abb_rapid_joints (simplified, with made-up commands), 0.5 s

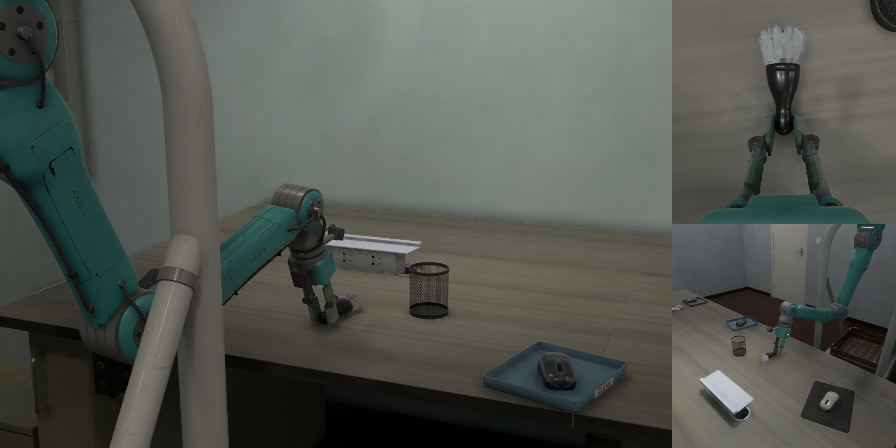R joints 18 17 94 3 -90 -7, 906 -184 23, 34 -6 -94, -18 -98 0, 23. Camera -604 -766 588, 91 33 -24, 34 -94 -2
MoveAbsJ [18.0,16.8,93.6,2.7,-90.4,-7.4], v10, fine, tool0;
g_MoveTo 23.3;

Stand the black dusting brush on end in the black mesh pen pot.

MoveAbsJ [18.0,17.7,97.8,2.8,-95.6,-7.2], v80, fine, tool0;
g_MoveTo 0.0;
